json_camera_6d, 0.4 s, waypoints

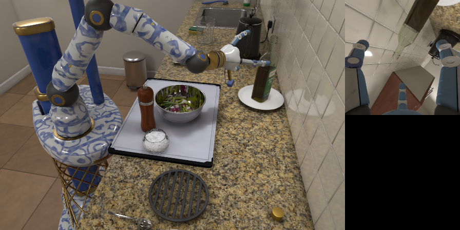R 288 -224 956, 83 -21 51, -54 -51 66, 142, tips 0 -82 146, 71 41 147, -71 41 146. Camera 665, -1 -79 -62
{"arm": {"position": [0.288, -0.224, 0.956], "rotation": [-0.123, 0.832, 0.541, -0.543, -0.513, 0.665], "gripper": 0.142, "thumb": [0.000, -0.082, 0.146], "index": [0.071, 0.041, 0.147], "middle": [-0.071, 0.041, 0.146]}}

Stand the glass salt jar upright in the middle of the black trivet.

{"arm": {"position": [0.282, -0.232, 0.943], "rotation": [-0.140, 0.835, 0.533, -0.543, -0.515, 0.664], "gripper": 0.142, "thumb": [0.000, -0.082, 0.147], "index": [0.071, 0.041, 0.147], "middle": [-0.071, 0.041, 0.146]}}
